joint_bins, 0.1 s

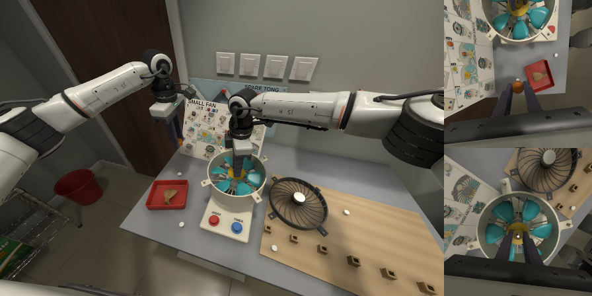R joints 98 2 -106 69 -76 78 -41, 502 25 160, 0 0 -100, -97 -26 0, 26. L joints 84 39 -71 79 -97 104 127, 542 254 228, 0 0 -100, -100 2 0, 29. Torso joints 390. Base. Head 10 42. Camera 152 15 585, 73 13 -67, 18 -98 0

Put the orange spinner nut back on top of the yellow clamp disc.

128 128 128 128 128 128 128 88 128 128 128 128 128 128 128 0 128 128 128 128 128 128
